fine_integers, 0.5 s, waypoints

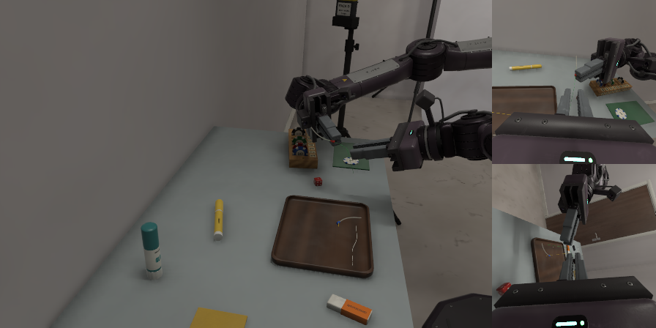R 583 140 134, -43 89 -17, 11 23 97, 4. L 533 167 121, 89 -29 -35, -26 -96 13, 13. Camera 591 947 462, 19 -87 -44, -98 -22 0
58273,13984,13411,2617,-21104,-17027,406,53330,16679,12060,23863,-2125,16145,1300

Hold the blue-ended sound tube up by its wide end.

58372,13934,13331,2683,-21068,-17012,542,54440,16311,11260,24255,-2879,16678,1300
